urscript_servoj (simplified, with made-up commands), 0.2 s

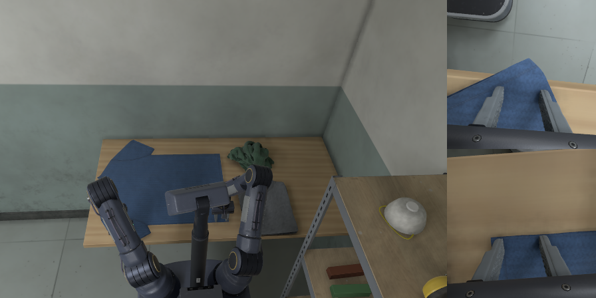R joints -4 45 -1 108 -37 34 35, 444 -169 16, 0 0 -100, 0 100 0, 45. L joints 10 32 -14 120 -29 24 5, 364 318 16, 0 0 -100, 0 100 0, 45. Torso joints 518. Base. Camera -648 87 1603, 70 -15 -70, -13 -99 8
right: servoj([-0.0698, 0.7848, -0.0199, 1.8817, -0.6410, 0.5877, 0.6128])
right: rq_move(151)
left: servoj([0.1724, 0.5651, -0.2459, 2.0962, -0.5034, 0.4114, 0.0822])
left: rq_move(150)
set_torso([0.518])
set_base([0.000, 0.000, 0.0000])

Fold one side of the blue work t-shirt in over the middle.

right: servoj([-0.0693, 0.7910, -0.0232, 1.8812, -0.6440, 0.5808, 0.6147])
left: servoj([0.1714, 0.5738, -0.2491, 2.0959, -0.5053, 0.4026, 0.0857])
